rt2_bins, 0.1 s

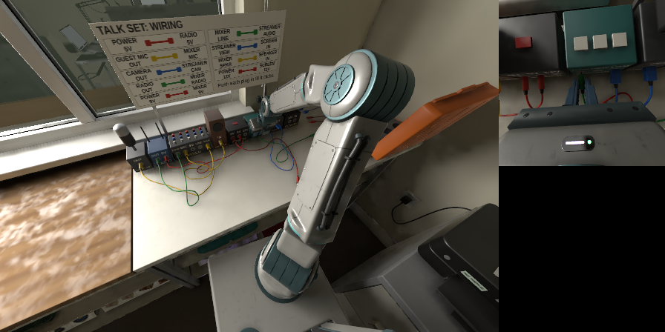R 597 -114 51, 48 5 -87, 11 -99 0, 11. Base. Camera -3 125 548, 62 -21 -75, -32 -95 0

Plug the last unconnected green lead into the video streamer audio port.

0 130 128 128 128 128 128 255 128 128 128
